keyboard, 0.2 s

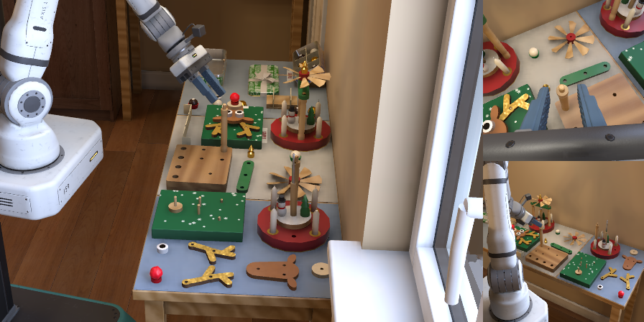R -45 870 1793, 65 70 -31, -43 -1 -90, 33. Camera 1052, 1 51 86, 100 -2 0

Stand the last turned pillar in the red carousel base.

> d1 f7 w1
